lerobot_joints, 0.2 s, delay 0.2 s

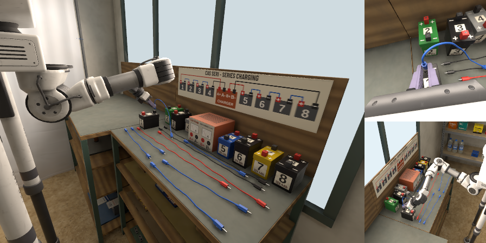R joints 15 105 -98 113 57 -83 102, 741 302 137, 70 2 -72, 3 -100 0, 13. Torso joints 659. Base. Camera 236 -636 410, 59 74 -33, 79 -61 4
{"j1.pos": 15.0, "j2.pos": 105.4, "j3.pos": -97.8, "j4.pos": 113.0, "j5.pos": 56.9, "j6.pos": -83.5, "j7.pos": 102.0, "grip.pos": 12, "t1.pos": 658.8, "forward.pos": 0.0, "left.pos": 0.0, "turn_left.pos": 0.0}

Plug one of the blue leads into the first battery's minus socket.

{"j1.pos": 14.3, "j2.pos": 104.7, "j3.pos": -99.9, "j4.pos": 112.2, "j5.pos": 56.1, "j6.pos": -82.1, "j7.pos": 102.6, "grip.pos": 0, "t1.pos": 657.5, "forward.pos": -0.2, "left.pos": 0.1, "turn_left.pos": 0.0}
